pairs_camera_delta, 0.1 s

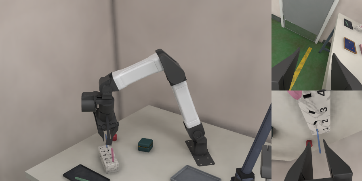R -113 191 1491, -9 63 77, -96 15 -24, 30. L 128 423 845, -80 17 58, 45 -48 75, 75. Camera 820, -5 -92 -38

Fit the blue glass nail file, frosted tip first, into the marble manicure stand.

R: position x=-3 y=+3 z=+2 rotation rx=+0.1 ry=-0.1 rz=+0.0
